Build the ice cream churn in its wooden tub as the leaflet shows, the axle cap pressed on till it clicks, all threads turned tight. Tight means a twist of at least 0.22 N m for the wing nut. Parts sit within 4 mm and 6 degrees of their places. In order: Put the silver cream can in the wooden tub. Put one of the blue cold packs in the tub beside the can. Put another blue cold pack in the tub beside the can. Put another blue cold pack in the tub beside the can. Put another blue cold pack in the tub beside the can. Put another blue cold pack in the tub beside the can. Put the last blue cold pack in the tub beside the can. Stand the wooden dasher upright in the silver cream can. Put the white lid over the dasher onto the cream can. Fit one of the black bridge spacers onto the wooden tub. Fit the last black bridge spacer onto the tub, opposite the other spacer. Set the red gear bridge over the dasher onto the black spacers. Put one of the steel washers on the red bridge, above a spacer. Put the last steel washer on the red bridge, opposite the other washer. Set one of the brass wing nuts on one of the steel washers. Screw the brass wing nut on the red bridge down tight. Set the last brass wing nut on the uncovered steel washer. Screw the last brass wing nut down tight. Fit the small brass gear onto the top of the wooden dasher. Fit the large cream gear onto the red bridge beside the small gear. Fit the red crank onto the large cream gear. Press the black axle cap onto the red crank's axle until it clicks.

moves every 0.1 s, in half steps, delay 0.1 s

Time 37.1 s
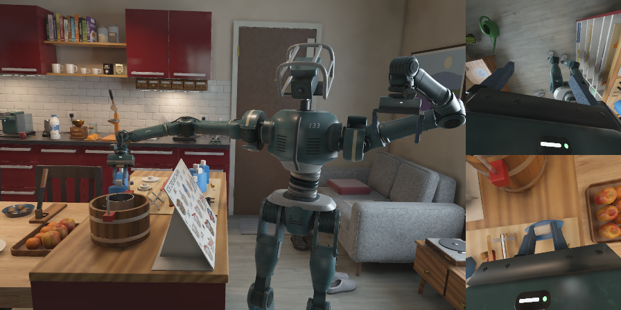C511 R380603613505585447400500490029e450546656 L627535510499600500408499539110e686515541

R503408479500504500500
R507406464498508501500
R509412449498510501500
R511422433500514500500
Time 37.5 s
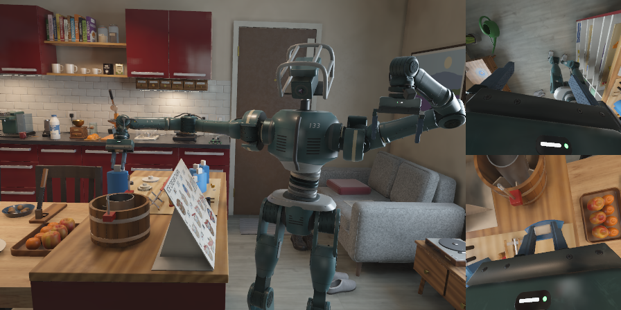C511 R381586607503585448400500495029e451544658 L627535510499600500408499539110e686515541

R511432420500516500500
R515444414500518500500
R515452409500518500500
R516460406500520500500
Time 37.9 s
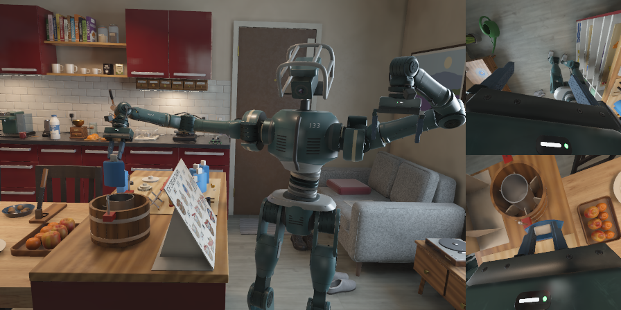C511 R384572590496586449400500507029e450544654 L627535510499600500408499539110e686515541

R516466402497520499500
R518474401498522501500
R518478401498522501500
R518478401498520501500
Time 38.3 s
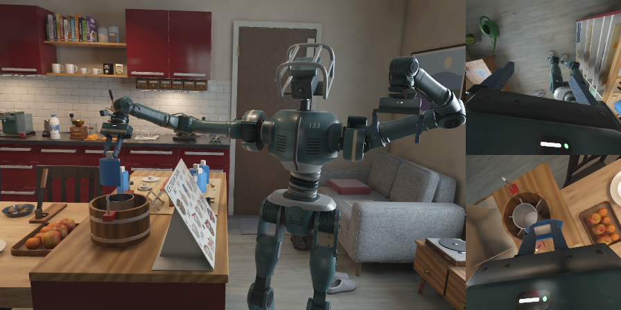C511 R387566566487586451403499525029e446544641 L627535510499600500408499539110e686515541

R518480401497520499500e494490435
R516484402498522501500e498488435
R515492405496522502500
R515506418496518502500
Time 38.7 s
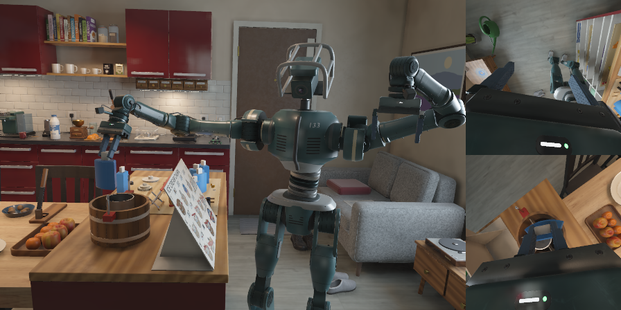C511 R391563545479585452409500540029e445542627 L627535510499600500408499539110e686516541

R512518435498512501500
R505524464498508501500
R502522486
R502512499
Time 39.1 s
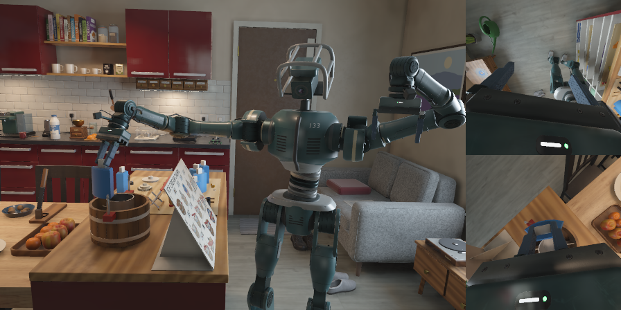C511 R392567535475585453412500547029e446544621 L627535510499600500408499539110e686515541

hold
hold
hold
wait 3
R500518500502500499500
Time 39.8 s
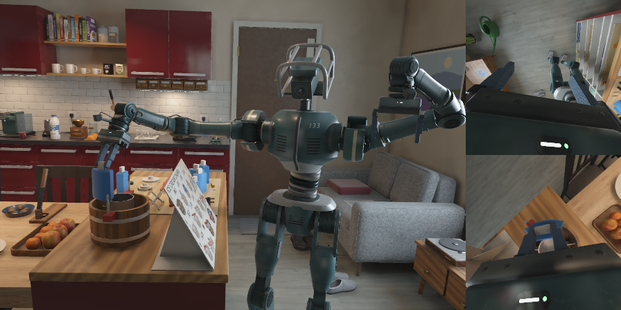C511 R392568535475585453411500546029e445544621 L627535510499600500408499539110e686515541

R498540501502502499500
R497554499
R498556501
R501548502501500497500
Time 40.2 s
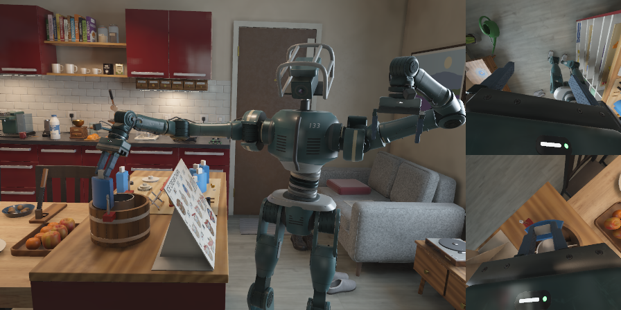C511 R392577535475585454412500547029e445546622 L627535510499600500408499539110e686515541

R501538502
R500524500500500500500
R501518502
R501518502
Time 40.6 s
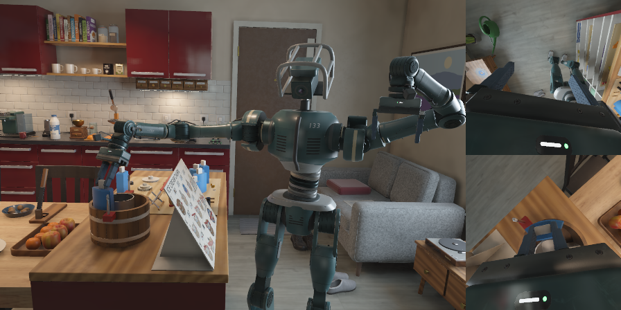C511 R392585535476585454412500547029e445549623 L627535510499600500408499539110e686515541

R503524501
R500536500
R500546500
R500552500
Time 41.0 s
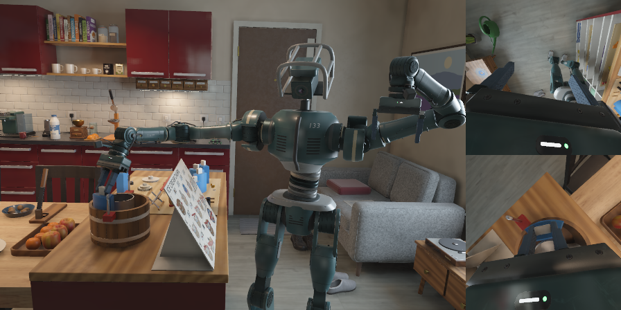C511 R392593535476585454412500547029e446552623 L627535510499600500408499539110e686515541

R503552501
R503544501
R500536500
R500524500
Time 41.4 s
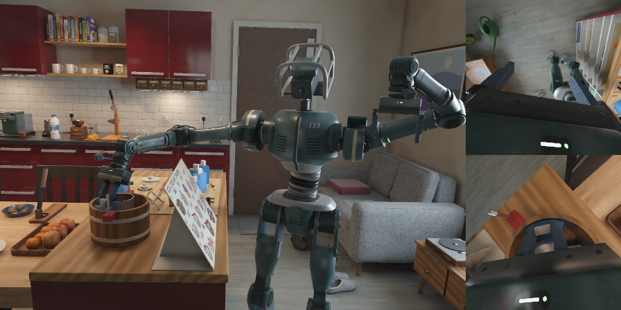C511 R392603535476585454412500547029e446554624 L627535510499600500408499539110e686515541

R501514502
hold
hold
hold
R500500500500500500510
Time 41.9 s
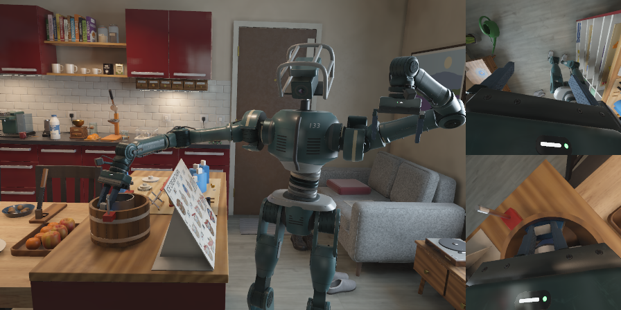C511 R392606535476585454412500547029e446555623 L627535510499600500408499539110e686515541

R500500500500500500508
hold
hold
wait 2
R500482500
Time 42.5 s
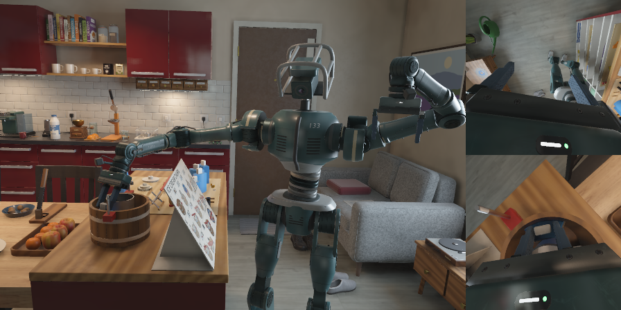C511 R392606535476585454412500547037e446555623 L627535510499600500408499539110e686515541

R500462500
R500440500
R500428500
R500430500
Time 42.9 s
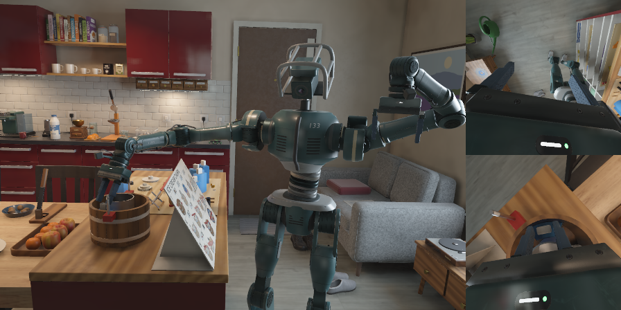C511 R392598535476585454412500547037e446553624 L627535510499600500408499539110e686515541

R500444500
R500462500
R499476498
hold
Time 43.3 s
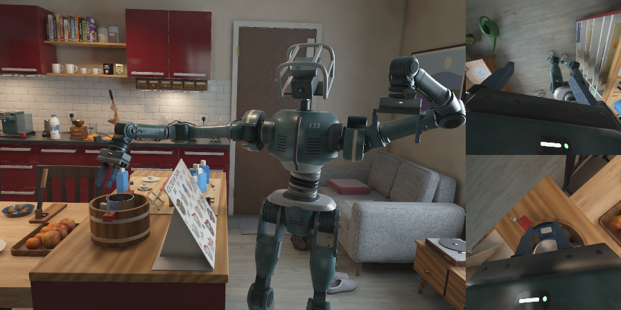C511 R392585536476585454412500547037e445550623 L627535510499600500408499539110e686515541

hold
hold
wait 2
B500500499
B500500498
